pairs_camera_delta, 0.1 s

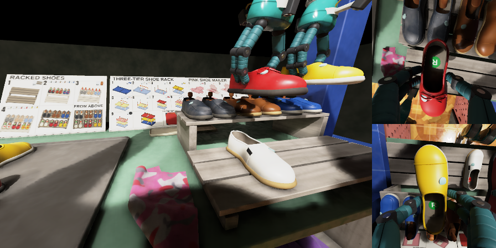R 315 -140 348, -1 97 25, -94 8 -34, 45, tips 0 -32 145, 12 31 146, -12 30 147. L 151 -106 295, -7 89 45, 94 -9 34, 45, tips 0 31 145, 12 -30 146, -12 -32 146. Base. Head 0 15. Camera 203, 0 -97 -26

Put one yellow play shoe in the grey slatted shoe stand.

R: position x=-1 y=+0 z=-1 rotation rx=-0.1 ry=+0.0 rz=-0.2 grip=-15 thumb thumb_x=+0 thumb_y=+25 thumb_z=-8 index index_x=+0 index_y=-20 index_z=-5 middle middle_x=+0 middle_y=-19 middle_z=-5 | L: position x=-1 y=-1 z=-1 rotation rx=+0.1 ry=+0.1 rz=-0.2 grip=-15 thumb thumb_x=+0 thumb_y=-25 thumb_z=-8 index index_x=+0 index_y=+20 index_z=-6 middle middle_x=+0 middle_y=+21 middle_z=-6 | base forward=+1 left=-21 turn_left=-4.4
